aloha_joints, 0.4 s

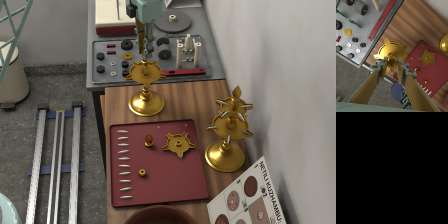R joints 40 39 92 0 49 23, 664 -529 287, 0 0 -100, -89 -46 0, 28. Torso joints 220. Camera -563 -461 1283, 67 -9 -74, -11 -99 2
[0.694, 0.684, 1.612, -0.002, 0.850, 0.402, 0.16, 0.220]

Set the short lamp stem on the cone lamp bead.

[0.694, 0.696, 1.622, -0.002, 0.827, 0.402, 0.00, 0.220]
